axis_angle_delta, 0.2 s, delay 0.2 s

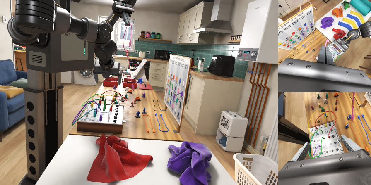R 397 -56 1035, -28 60 -75, 91 42 0, 104. L 406 87 1334, 55 -31 -78, -50 -86 -1, 2. Base. Camera 908 -865 1215, -37 90 -23, 91 40 10

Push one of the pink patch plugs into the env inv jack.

right position: 0.3 7.1 -1.5; rotation: 0.57 0.18 -0.80 16.4
left position: -0.4 -1.7 0.3; rotation: -0.51 -0.86 0.00 6.0; gripper: 0.0
base: 0.0 0.0 0.0
